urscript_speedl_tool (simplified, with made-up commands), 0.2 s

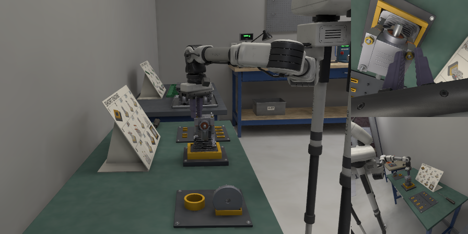R 67 282 1198, -1 100 0, -82 -1 -57, 16. Base. Camera 1290, -1 23 97, 100 4 0

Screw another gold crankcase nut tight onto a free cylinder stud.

speedl(in_tool([-0.001, 0.003, -0.002, -0.01, 0.01, -1.89]), a=5)
rq_move(217)
set_base([0.000, 0.000, 0.00])
